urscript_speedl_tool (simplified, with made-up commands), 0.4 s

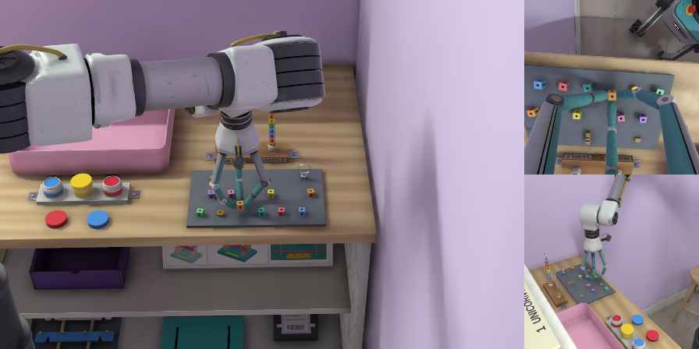R -68 1197 1288, 0 100 0, -90 0 44, 12, tips 0 -13 199, 12 7 199, -9 5 198. Base. Camera 1231, -1 66 75, 100 2 0

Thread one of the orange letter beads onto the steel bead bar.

speedl(in_tool([-0.167, 0.111, -0.175, -0.01, -0.01, 0.09]), a=5)
rq_move(242)
set_thumb([0.000, 0.000, 0.000])
set_index([0.000, 0.000, 0.000])
set_middle([0.000, 0.000, 0.000])
set_base([0.000, 0.000, 0.000])
